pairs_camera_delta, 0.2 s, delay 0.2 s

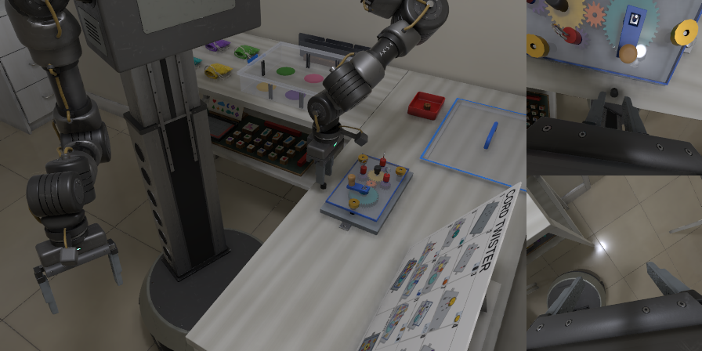R -333 219 841, 8 90 42, -81 30 -50, 110. L 157 -2 1152, 4 76 64, -56 55 -62, 30. Base. Camera 789, -4 -77 -64

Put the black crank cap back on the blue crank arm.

R: position x=+0 y=+0 z=+0 rotation rx=+0.0 ry=+0.1 rz=-0.1 | L: position x=+2 y=+21 z=+17 rotation rx=+0.0 ry=-0.4 rz=-0.3 | base forward=+0 left=+0 turn_left=+0.0
